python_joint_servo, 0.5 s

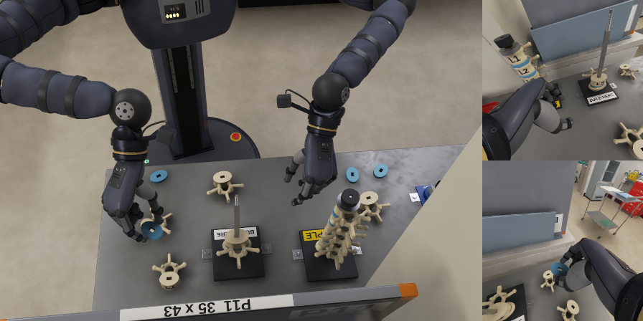R joints 104 45 -105 108 52 -80 132, 620 -211 180, 37 26 -89, 59 -81 0, 16, tips 15 25 124, 15 68 125, 6 44 68, -9 41 60, -21 40 55. L joints 84 45 -90 102 64 -47 66, 596 93 115, -4 -40 -92, -99 12 -1, 27, tips 15 -18 125, 15 -76 126, 6 -44 74, -10 -40 66, -21 -39 60. Torso joints 675. Base. Camera 1014 -174 926, -53 19 -82, 33 94 1
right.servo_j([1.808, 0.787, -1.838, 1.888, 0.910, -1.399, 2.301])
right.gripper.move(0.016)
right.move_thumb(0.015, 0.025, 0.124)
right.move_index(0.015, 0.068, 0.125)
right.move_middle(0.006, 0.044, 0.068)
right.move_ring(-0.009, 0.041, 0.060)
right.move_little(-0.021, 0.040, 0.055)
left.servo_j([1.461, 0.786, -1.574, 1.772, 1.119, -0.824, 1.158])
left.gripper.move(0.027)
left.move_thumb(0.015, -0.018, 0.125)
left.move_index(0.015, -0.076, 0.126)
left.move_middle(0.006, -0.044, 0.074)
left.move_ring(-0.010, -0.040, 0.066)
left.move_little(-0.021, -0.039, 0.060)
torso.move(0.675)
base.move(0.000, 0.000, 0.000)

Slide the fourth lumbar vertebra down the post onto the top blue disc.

right.servo_j([1.921, 0.668, -1.717, 1.737, 1.171, -1.189, 1.813])
right.gripper.move(0.001)
right.move_thumb(0.015, 0.031, 0.123)
right.move_index(0.015, 0.062, 0.124)
right.move_ring(-0.010, 0.041, 0.060)
left.servo_j([1.429, 1.046, -1.573, 1.710, 1.325, -0.703, 0.905])
left.move_middle(0.006, -0.043, 0.073)
left.move_ring(-0.010, -0.040, 0.065)
torso.move(0.674)
